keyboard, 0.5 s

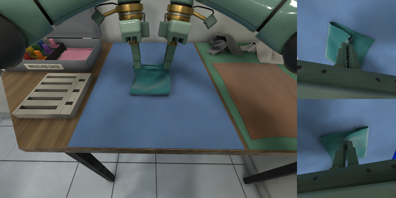R 59 227 347, -16 95 -26, 3 -26 -96, 7. L -34 224 342, 9 96 -26, 1 26 96, 4. Base. Head 0 49. Camera 294, 0 75 66, 100 0 0

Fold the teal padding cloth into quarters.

R> f32 w24 k2 q1 x1 L> f32 w25 k2 e1
